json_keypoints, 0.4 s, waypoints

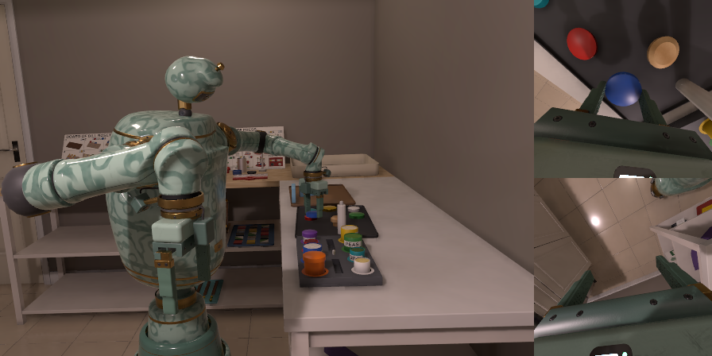R 341 -563 193, 1 0 -100, -1 100 0, 110. L 364 396 57, 0 0 -100, 76 -65 0, 58. Base. Camera 655 -1161 490, -28 94 -19, 96 28 -4
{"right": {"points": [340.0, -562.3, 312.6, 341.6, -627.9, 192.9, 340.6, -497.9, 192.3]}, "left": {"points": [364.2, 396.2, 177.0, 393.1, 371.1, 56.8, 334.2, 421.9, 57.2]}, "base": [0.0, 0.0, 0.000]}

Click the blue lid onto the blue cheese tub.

{"right": {"points": [340.1, -562.5, 312.4, 341.8, -628.1, 192.7, 340.8, -498.1, 192.1]}, "left": {"points": [387.9, 258.0, 206.7, 413.5, 236.0, 86.6, 362.1, 280.4, 86.8]}, "base": [0.0, -0.1, 0.000]}
